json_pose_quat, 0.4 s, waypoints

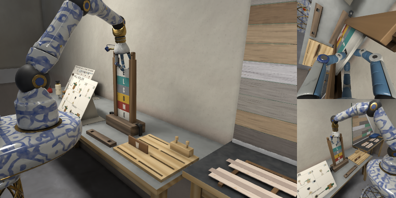R 591 164 328, 15 2 -99, 99 -2 15, 28, tips 0 -10 144, 23 16 147, -23 15 147. Base. Camera -173 -824 497, 67 69 -27, 72 -70 2
{"arm": {"position": [0.591, 0.164, 0.328], "rotation": [0.046, 0.713, 0.697, 0.061], "gripper": 0.028, "thumb": [0.000, -0.010, 0.144], "index": [0.023, 0.016, 0.147], "middle": [-0.023, 0.015, 0.147]}, "base": [0.000, 0.000, 0.000]}

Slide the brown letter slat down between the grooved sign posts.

{"arm": {"position": [0.567, 0.165, 0.355], "gripper": 0.036, "thumb": [0.000, -0.024, 0.146], "index": [0.022, 0.013, 0.147], "middle": [-0.023, 0.013, 0.147]}}
